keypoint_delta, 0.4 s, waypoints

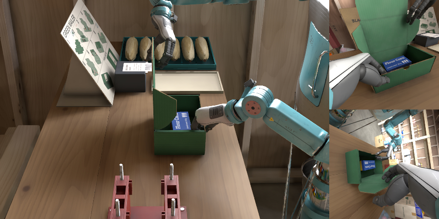R -28 581 1371, -44 85 -29, 50 -3 -86, 58, tips 15 10 124, 21 83 126, 5 83 125. L 117 709 1171, -9 84 54, 100 8 5, 0, tips 13 -41 124, 17 -53 125, 3 -53 125. Base. Camera 772, 0 48 88, 100 0 0

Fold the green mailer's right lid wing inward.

R515505476501498541469499517t500500500m500500500 L500504499505501499496500499t498475488i503517492m502509496
